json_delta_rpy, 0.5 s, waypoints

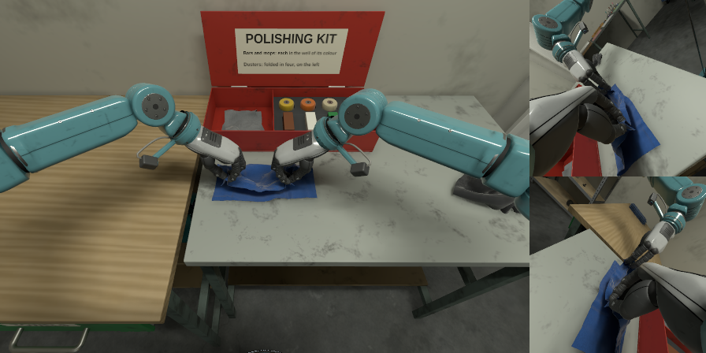R 508 -58 886, 8 0 -100, 9 100 1, 0, tips 16 45 122, 21 53 123, 4 54 124. L 511 89 892, 9 0 -100, 0 100 0, 0, tips 15 -43 122, 21 -56 125, 5 -55 124. Base. Head 0 52. Camera 145 0 1353, 62 0 -78, 0 -100 0

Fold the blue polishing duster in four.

{"right": {"position": {"x": 4.0, "y": -2.0, "z": 6.0}, "rotation": {"roll": -0.1, "pitch": -0.5, "yaw": 1.3}, "thumb": {"thumb_x": 1.6, "thumb_y": 9.3, "thumb_z": -3.6}, "index": {"index_x": -0.6, "index_y": -7.0, "index_z": -3.0}, "middle": {"middle_x": 0.4, "middle_y": -3.3, "middle_z": -1.4}}, "left": {"position": {"x": 0.0, "y": -2.0, "z": 0.0}, "rotation": {"roll": 0.0, "pitch": 0.4, "yaw": 0.0}, "thumb": {"thumb_x": 2.0, "thumb_y": -10.6, "thumb_z": -4.1}, "index": {"index_x": -0.6, "index_y": 9.9, "index_z": -4.0}, "middle": {"middle_x": 0.1, "middle_y": 2.8, "middle_z": -1.3}}, "base": {"forward": 0.3, "left": -0.5, "turn_left": 0.0}}
